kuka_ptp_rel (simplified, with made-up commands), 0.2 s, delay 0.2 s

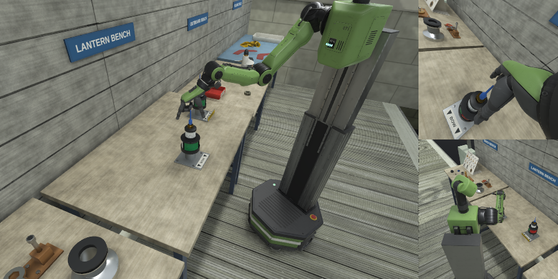R joints 38 9 70 -70 23, 690 -247 245, 5 11 -99, 92 -40 0, 71, tips 15 -12 123, 15 105 124, 6 44 75, -10 41 66. Torso joints 933. Base. Camera 1162 509 778, -49 -64 -59, -81 58 5

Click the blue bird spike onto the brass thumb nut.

PTP_REL {A1 -0.09, A2 -0.11, A3 -0.11, A4 0.20, A5 0.01}
GRIP(40.8)
SET_thumb({thumb_x 0.0, thumb_y 4.4, thumb_z 0.3})
SET_index({index_x 0.0, index_y -7.3, index_z 0.8})
